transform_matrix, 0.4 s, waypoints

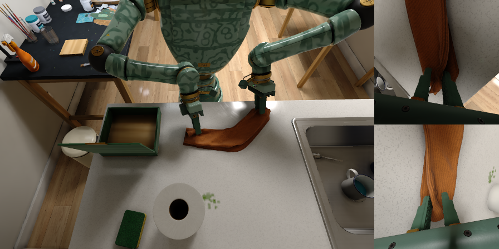R 517 -43 30, 55 18 -82, 78 24 58, 20. L 429 214 31, 48 15 -87, -83 -26 -50, 20. Base. Camera 858 -59 662, -50 -3 -87, 0 100 -3
right matrix: -0.301 0.781 0.548 0.517 0.954 0.241 0.179 -0.043 0.008 0.576 -0.817 0.030; gripper: 0.020
left matrix: 0.295 -0.828 0.477 0.429 -0.956 -0.256 0.146 0.214 0.002 -0.499 -0.867 0.031; gripper: 0.020
base: 0.000 0.000 0.000

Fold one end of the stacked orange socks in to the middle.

right matrix: -0.301 0.812 0.501 0.506 0.954 0.252 0.163 -0.047 0.006 0.527 -0.850 0.032; gripper: 0.023
left matrix: 0.295 -0.846 0.444 0.417 -0.955 -0.263 0.134 0.210 0.003 -0.463 -0.886 0.032; gripper: 0.023
